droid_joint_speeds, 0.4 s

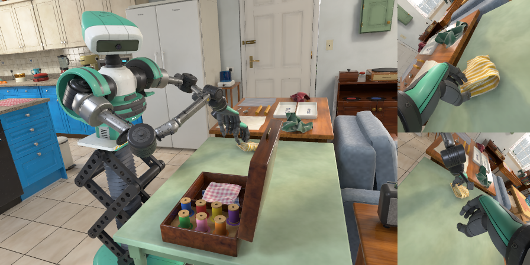R joints 60 8 -53 88 59 -78 -15, 479 117 170, 0 -1 -100, 26 97 -1, 20, tips 15 30 124, 21 65 125, 4 64 125, -13 65 121, -28 67 110. L joints 61 67 -82 109 24 -77 104, 490 366 31, 7 8 -99, -68 -73 -10, 26, tips 15 -27 124, 21 -67 125, 4 -68 126, -13 -68 122, -28 -70 109. Torso joints 268. Base. Camera 810 -987 564, -37 87 -32, 93 36 -9

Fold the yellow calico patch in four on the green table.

[0.00, 0.00, 0.00, 0.00, 0.00, 0.00, 0.00, 0.79, 0.000, 0.000, 0.000, 0.000, 0.000, 0.000, 0.000, 0.000, 0.000, 0.000, 0.000, 0.000, 0.000, 0.000, 0.000, -0.03, -0.03, -0.01, -0.05, -0.02, 0.02, 0.03, 0.73, 0.000, 0.000, 0.000, 0.000, 0.000, 0.000, 0.000, 0.000, 0.000, 0.000, 0.000, 0.000, 0.000, 0.000, 0.000, 0.000, 0.000, 0.000, 0.000]
